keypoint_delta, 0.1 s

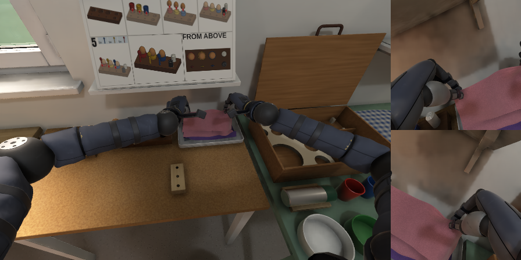R 131 467 567, -28 87 39, -16 -45 88, 0, tips 15 45 125, 16 57 127, 7 45 63, -10 43 56, -22 41 51. L -30 459 543, 25 85 46, 9 45 -89, 0, tips 16 -44 125, 17 -57 127, 6 -45 63, -10 -43 56, -22 -42 51. Base. Head -12 46. Camera 617, 0 72 69, 100 0 0

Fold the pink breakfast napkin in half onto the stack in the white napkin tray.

R500500500t503525490i505475489m500499500r500499500l500500500 L500500500500502496500498504t502474489i503526488m500500500r500500500l500500500
